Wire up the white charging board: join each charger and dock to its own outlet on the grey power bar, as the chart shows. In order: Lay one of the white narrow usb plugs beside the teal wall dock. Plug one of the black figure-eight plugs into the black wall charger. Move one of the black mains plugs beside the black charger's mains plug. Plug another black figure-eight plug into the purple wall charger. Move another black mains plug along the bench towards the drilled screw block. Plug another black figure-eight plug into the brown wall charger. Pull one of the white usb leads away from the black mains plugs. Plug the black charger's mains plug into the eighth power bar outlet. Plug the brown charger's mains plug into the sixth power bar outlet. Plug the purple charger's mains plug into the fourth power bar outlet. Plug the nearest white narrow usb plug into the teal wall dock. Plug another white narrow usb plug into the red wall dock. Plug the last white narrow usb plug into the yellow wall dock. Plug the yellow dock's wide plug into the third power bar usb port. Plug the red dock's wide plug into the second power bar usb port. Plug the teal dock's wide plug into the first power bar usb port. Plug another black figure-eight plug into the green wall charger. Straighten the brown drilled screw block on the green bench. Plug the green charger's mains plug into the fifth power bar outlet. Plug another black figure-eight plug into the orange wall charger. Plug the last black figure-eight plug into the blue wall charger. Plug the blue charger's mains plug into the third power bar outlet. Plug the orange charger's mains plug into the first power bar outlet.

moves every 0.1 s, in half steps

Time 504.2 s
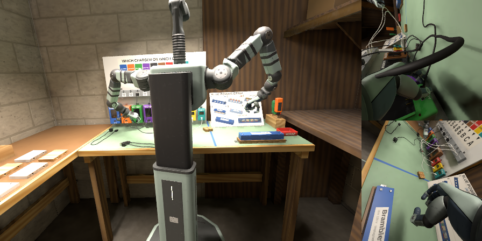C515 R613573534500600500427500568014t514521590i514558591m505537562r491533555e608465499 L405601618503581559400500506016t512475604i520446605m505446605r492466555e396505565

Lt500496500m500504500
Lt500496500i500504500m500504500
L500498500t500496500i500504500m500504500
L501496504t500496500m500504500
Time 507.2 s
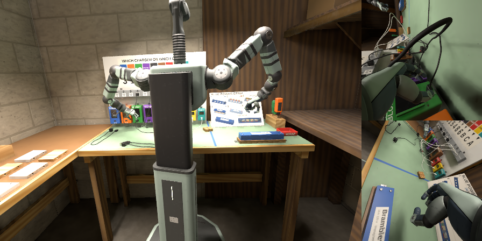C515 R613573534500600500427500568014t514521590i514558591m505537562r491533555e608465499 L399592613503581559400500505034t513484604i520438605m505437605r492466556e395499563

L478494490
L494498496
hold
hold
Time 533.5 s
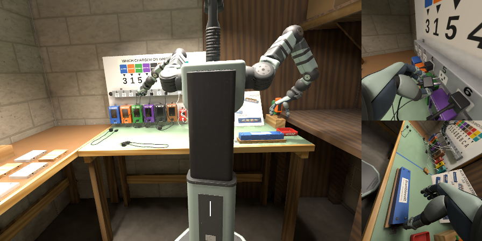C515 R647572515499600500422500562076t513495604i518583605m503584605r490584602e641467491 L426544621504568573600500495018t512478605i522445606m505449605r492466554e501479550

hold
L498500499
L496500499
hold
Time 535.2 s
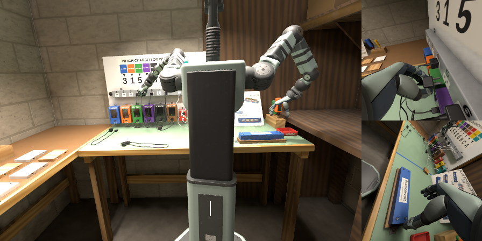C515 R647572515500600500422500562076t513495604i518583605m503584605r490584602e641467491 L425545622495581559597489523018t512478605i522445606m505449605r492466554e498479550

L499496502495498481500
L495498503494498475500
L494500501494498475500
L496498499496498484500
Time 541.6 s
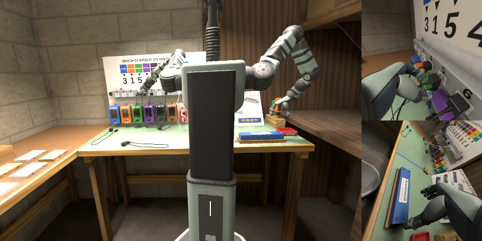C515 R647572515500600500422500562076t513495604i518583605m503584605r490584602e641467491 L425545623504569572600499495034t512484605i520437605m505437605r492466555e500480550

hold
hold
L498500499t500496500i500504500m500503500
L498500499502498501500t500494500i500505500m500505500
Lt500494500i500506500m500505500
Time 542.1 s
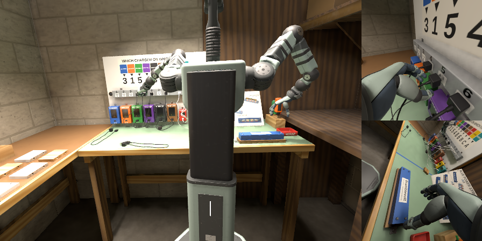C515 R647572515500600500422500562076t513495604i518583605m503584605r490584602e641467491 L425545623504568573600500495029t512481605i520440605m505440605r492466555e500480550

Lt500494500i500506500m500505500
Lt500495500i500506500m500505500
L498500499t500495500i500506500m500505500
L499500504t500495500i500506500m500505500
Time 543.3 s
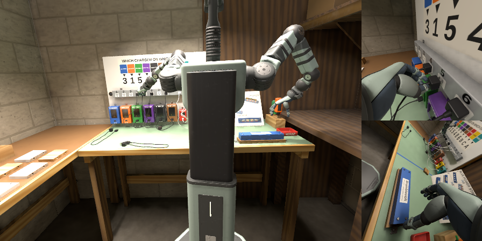C515 R647572514500600500422499562076t513495604i518583605m503584605r490584602e641467492 L424544624500568573600501499002t511467603i519449605m504457601r492466553e500482551

L518508541500508498500t505476488r500500498
Lt504478490i499516495m501504499r500500498
Lt504480491i499515495m501503499r500500498
L520508543t504481492i499514496m501502499r500500498
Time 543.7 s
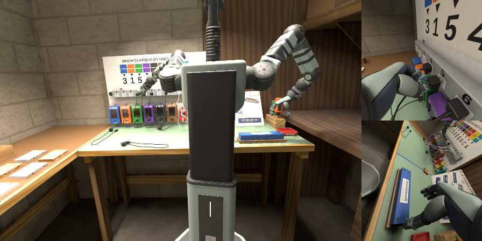C515 R647572513500600500422499562076t513495604i518583605m503584605r490584602e641467492 L424544624500569573600501499001t512467603i519450605m505457602r492466550e499483551

Lt503483493i499513496m500502499r500499498
Lt503486495i499511497m500501500r500499498
Lt502488496i499510497m500500501
Lt502490497i500509498m500498501r500499499
L519508545t502491497i500508498r500499499
L517508545t502493498m500498501
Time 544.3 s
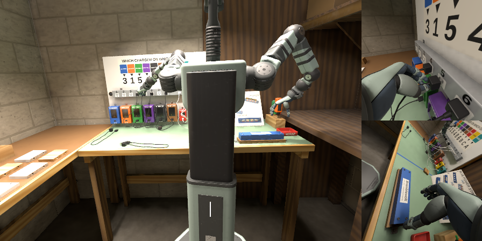C515 R647572513500600500422499562076t513495604i518583605m503584605r490584602e641467492 L424544624500569573600501499002t511468604i519450606m505457602r492464547e499483551

L517504545i500507498m500497501
L519502545t502493498r500500501
L525504546m500499501
L529508545t503491497
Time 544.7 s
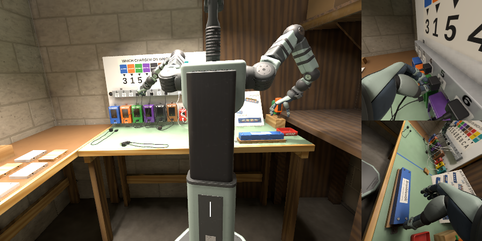C515 R647572513500600500422499562076t513495604i518583605m503584605r490584602e641467492 L424544624500569573600500499004t511469604i518451605m505454604r492464548e499482551

L529510545t503489497i500508498m500502500
L526514543r500500499e503514505
L521516545e499516506
L517516545t503492497i501508498m500501499
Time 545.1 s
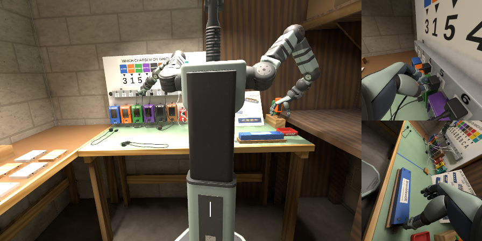C515 R647572513500600500422499562076t513495604i518583605m503584605r490584602e641467492 L424544625500568573600501499003t511469604i518450606m505455604r492464547e500483552

L516510542t502493498i501507498m500499500
L516506542t502494498r500500501
L518506543t502495499i501506499r500501502
L520508543t502494498
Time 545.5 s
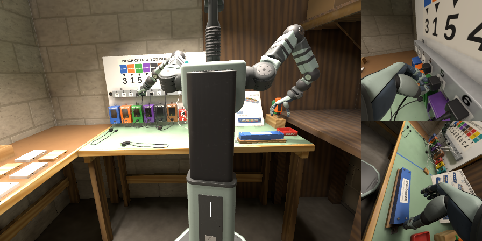C515 R647572513500600500422499562076t513495604i518583605m503584605r490584602e641467492 L424544625500569573600500499005t511470605i519452605m505454604r492464548e499483552

L522508542t502491498i501506499m500501500
hold
L522508542t502492498i501505499m500500501
Lt502494498m500499500
L519508539i501504499r500500501
L510504518t502499499i501500499m500495500r500500502
L502502500t501509500i501491500m500487501r500501504
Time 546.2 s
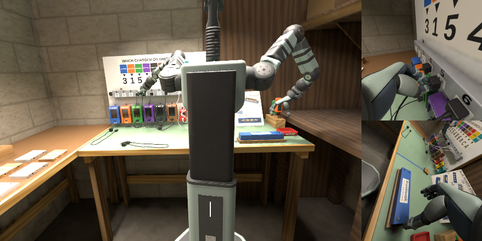C515 R647572514500600500422500562076t513495604i518583605m503584605r490584602e641467492 L424544624501568573600500498006t512470605i519451606m505453604r492465550e499483551

L499502496t501515500i501486499m500483501r500501505
L499498496t500515500i501484500m500486501
L499488486i501484500r500500503
L497478468t500504500i500492500
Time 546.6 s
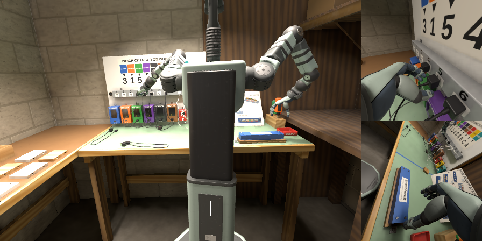C515 R648573515499600500422500563076t513495604i518583605m503584605r490584602e641467491 L425545625503568573600500495034t513484605i520438605m505437605r492466554e500480551

L506468455i500499500
L520466452e534474478
L538474458
L547484471i500501500
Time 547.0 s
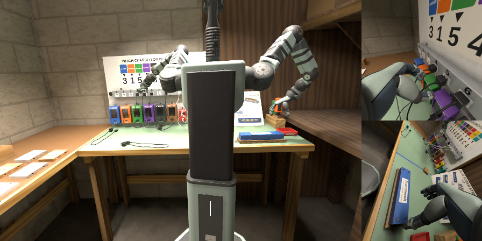C515 R647572515500600500422500562076t513495604i518583605m503584605r490584602e641467491 L429538615503568573600500495039t512486605i520434605m505435605r492466555e506474546

L531492485i500501500
hold
hold
hold
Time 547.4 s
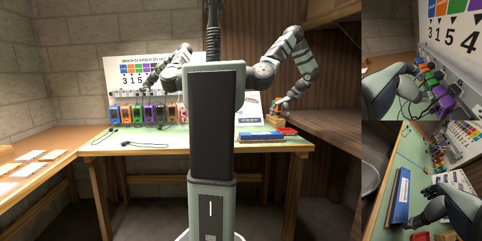C515 R648573515499600500422500562076t513495604i518583605m503584605r490584602e641467491 L433537613503568573600500495038t512486605i520435605m505435605r492466555e509473543

hold
L483506508t500498500i500501500m500502500
L470514519t500495500i500504500m500505500
L459520526t500495500i500504500m500505500
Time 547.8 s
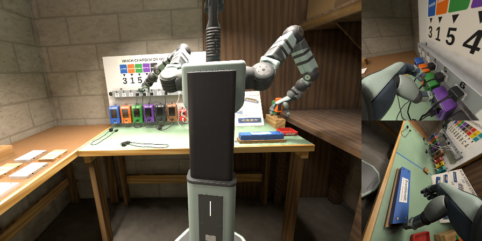C515 R648572515499600500422500562076t513495604i518583605m503584605r490584602e641467491 L430538615503568573600500495035t513485605i520436605m505437605r492466555e506474545

L459522528t500495500i500505500m500505500
L473524527t500495500i500504500m500505500
L491522525t500496500i500504500
L503518520t500496499i500501500m500502499
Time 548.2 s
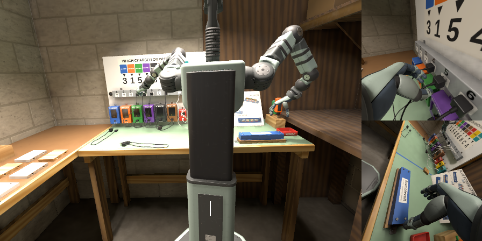C515 R647572515500600500422500562076t513495604i518583605m503584605r490584602e641467491 L424544621504568573600500495024t513479605i520442605m505443606r492466556e500479549

L503514512t501485496i499507499m500507497r500500498
L499506504t500499500i500502500m500501500r500501500
L498500500t500495499i500503500m500503500r500500499
Lt499507502i500499501m500497502r500500501
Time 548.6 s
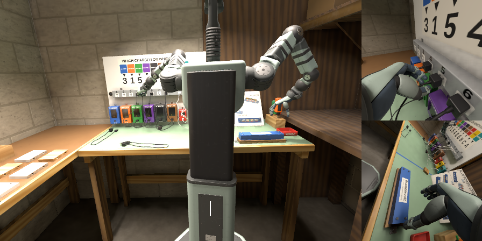C515 R647572515499600500422500562076t513495604i518583605m503584605r490584602e641467491 L425545623503568573600500495014t513472604i520446605m505447605r492466555e499481550

hold
L500500498i500499500
Lt500502500m500499500
hold
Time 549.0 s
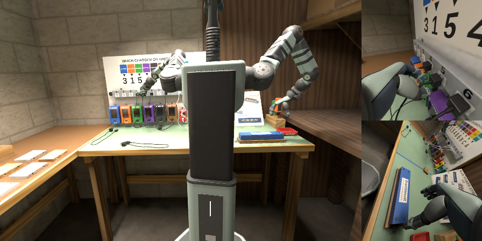C515 R647572515499600500422500562076t513495604i518583605m503584605r490584602e641467491 L425545623503568573600500495020t512477605i520445605m505445606r492466555e499481551

L500498498
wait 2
L500500498t500497500i500503500m500504500
Lt500495500i500504500m500505500
Li500504500m500505500
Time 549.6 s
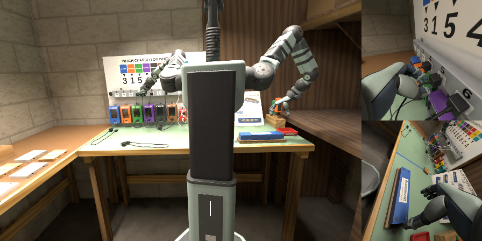C515 R647572515500600500422500562076t513495604i518583605m503584605r490584602e641467491 L425545623503568573600500495014t512474604i520447605m505448606r492466555e500481550

Lt500496500i500505500m500505500
Lt500496500i500505500
Lt501496499i500502499m500502499
Lt502486494i499507497m500506496r500500498
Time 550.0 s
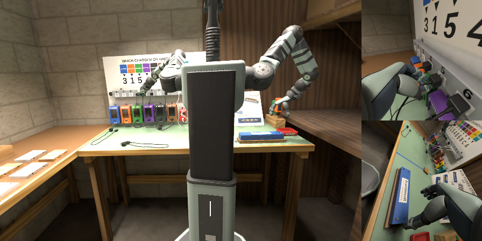C515 R647572515500600500422500562076t513495604i518583605m503584605r490584602e641467491 L425545623503568573600500495006t513470604i520449605m505452605r492466555e500481550

Lt502484493i498508496m500507495
Lt502481492i498512496m499509496r500500497
L500498498500502500500t504475487i497518493m499510495
Lt504474485i497519492m499509496r500500498
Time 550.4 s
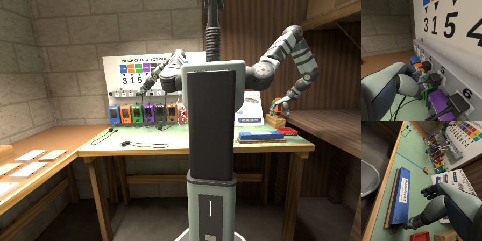C515 R647572515500600500422500562076t513495604i518583605m503584605r490584602e641467491 L425546623504568573600500495000t513464602i521447606m504460601r492466552e500481551

Lt504477487i496519492r500500498
Lt503481490i496517493m500504498r500500498
L500498502t502484493i496516495m499502500r500500498
L501498504t501488496i498514496m499500501r500500498
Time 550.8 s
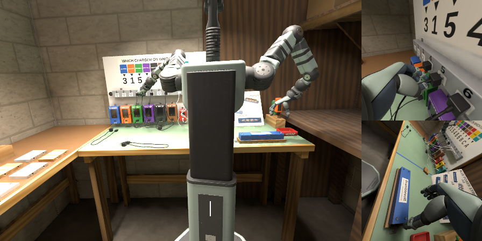C515 R647572515500600500422500562076t513495604i518583605m503584605r490584602e641467491 L425546623503568573600500495000t513464602i521448606m505461601r492466550e499481551

L504498509t501492497i498512496m500499501r500499498e503508503
L506498515t501495498i498510497m500498501r500499498e503512505
L508498519t500497499i498509497m500498501
L510498518t500498500i499507498m500498502r500499499
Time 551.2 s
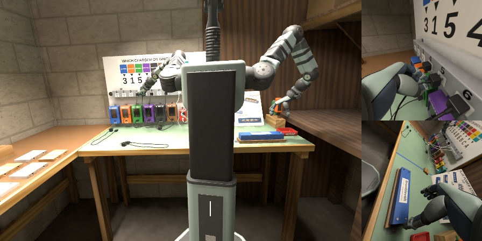C515 R647572514500600500422500562076t513495604i518583605m503584605r490584602e641467492 L425545624503569573600500496000t512465603i520449606m505459603r492465548e500482551

L510500518t501499500m500498502r500499500
Lt501499500m500498502r500500502
Lt501500500i500505499m500498501
Lr500501503
L514500517t501500500m500498500r500501503
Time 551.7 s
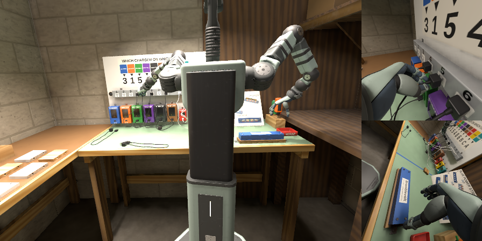C515 R647572514500600500422500562076t513495604i518583605m503584605r490584602e641467492 L425545624502569573600500497001t512467604i520450606m505457605r492465549e500482551

L517502519t501500500
L520502522i500504499r500501502
L520502526t501500500r500500502
L519502528
